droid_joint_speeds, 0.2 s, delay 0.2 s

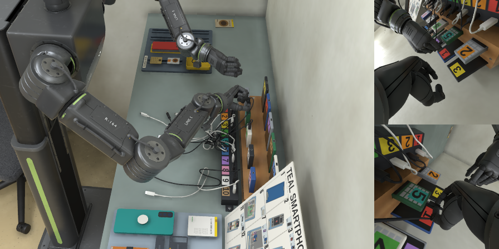R joints 55 20 -86 90 -18 -30 3, 590 84 138, 95 5 -32, -5 100 1, 0, tips 14 32 89, 15 47 92, 6 37 53, -8 36 47, -18 35 43. L joints 67 64 -104 118 -48 -40 36, 552 207 191, 96 23 -14, -23 97 0, 6, tips 14 -26 90, 15 -53 92, 5 -37 62, -9 -34 55, -18 -32 50. Torso joints 792. Base. Camera 492 -991 1109, -7 70 -71, 99 11 0

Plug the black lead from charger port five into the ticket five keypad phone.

[-0.03, -0.01, 0.02, -0.05, -0.04, 0.04, 0.01, 0.99, 0.000, 0.000, 0.000, 0.000, 0.000, 0.000, 0.000, 0.000, 0.000, 0.000, 0.000, 0.000, 0.000, 0.000, 0.000, 0.00, 0.00, 0.00, 0.00, 0.00, 0.00, 0.00, 0.93, 0.000, 0.000, 0.000, 0.000, 0.000, 0.000, 0.000, 0.000, 0.000, 0.000, 0.000, 0.000, 0.000, 0.000, 0.000, 0.000, 0.000, 0.000, 0.00]
